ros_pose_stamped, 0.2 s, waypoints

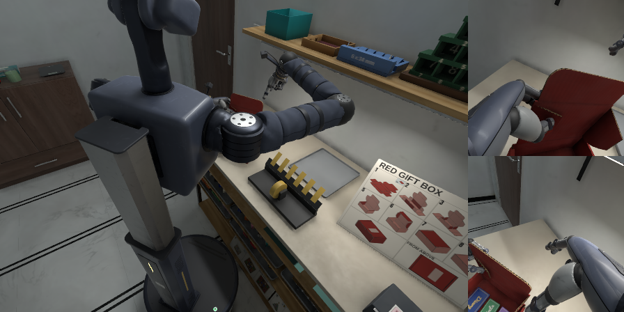R 630 -123 316, -10 34 -94, 99 10 -7, 96, tips 15 -12 123, 24 106 124, 6 106 125, -10 41 66, -21 39 59. L 609 37 176, 0 -85 -52, -100 0 0, 2, tips 15 -38 123, 26 -55 124, 4 -55 124, -10 -43 56, -22 -42 51. Base. Camera -355 -392 807, 68 30 -67, 42 -91 2
right_pose: {position: {x: 0.6298, y: -0.1227, z: 0.3163}, orientation: {x: -0.663, y: -0.727, z: -0.093, w: 0.152}}
right_gripper: {position: 0.0960}
right_thumb: {thumb_x: 0.0152, thumb_y: -0.0124, thumb_z: 0.1229}
right_index: {index_x: 0.0236, index_y: 0.1057, index_z: 0.1243}
right_middle: {middle_x: 0.0064, middle_y: 0.1063, middle_z: 0.1253}
right_ring: {ring_x: -0.0097, ring_y: 0.0406, ring_z: 0.0662}
right_little: {little_x: -0.0210, little_y: 0.0391, little_z: 0.0595}
left_pose: {position: {x: 0.6089, y: 0.0369, z: 0.1758}, orientation: {x: 0.617, y: -0.618, z: 0.343, w: 0.346}}
left_gripper: {position: 0.0023}
left_thumb: {thumb_x: 0.0146, thumb_y: -0.0377, thumb_z: 0.1226}
left_index: {index_x: 0.0262, index_y: -0.0551, index_z: 0.1244}
left_middle: {middle_x: 0.0043, middle_y: -0.0549, middle_z: 0.1241}
left_ring: {ring_x: -0.0104, ring_y: -0.0427, ring_z: 0.0557}
left_little: {little_x: -0.0222, little_y: -0.0422, little_z: 0.0508}
base: {forward: 0.0000, left: 0.0000, turn_left: 0.000}

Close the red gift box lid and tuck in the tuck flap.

right_pose: {position: {x: 0.6511, y: -0.0627, z: 0.3085}, orientation: {x: -0.658, y: -0.746, z: -0.029, w: 0.104}}
right_thumb: {thumb_x: 0.0152, thumb_y: -0.0123, thumb_z: 0.1233}
right_index: {index_x: 0.0236, index_y: 0.1058, index_z: 0.1246}
right_middle: {middle_x: 0.0060, middle_y: 0.1063, middle_z: 0.1251}
right_ring: {ring_x: -0.0098, ring_y: 0.0406, ring_z: 0.0664}
right_little: {little_x: -0.0215, little_y: 0.0391, little_z: 0.0588}
left_pose: {position: {x: 0.6094, y: 0.0369, z: 0.1726}, orientation: {x: 0.618, y: -0.618, z: 0.342, w: 0.346}}
left_gripper: {position: 0.0000}
left_thumb: {thumb_x: 0.0160, thumb_y: -0.0644, thumb_z: 0.1095}
left_index: {index_x: 0.0201, index_y: -0.0399, index_z: 0.1169}
left_middle: {middle_x: 0.0050, middle_y: -0.0403, middle_z: 0.1155}
left_ring: {ring_x: -0.0107, ring_y: -0.0430, ring_z: 0.0563}
left_little: {little_x: -0.0219, little_y: -0.0422, little_z: 0.0508}
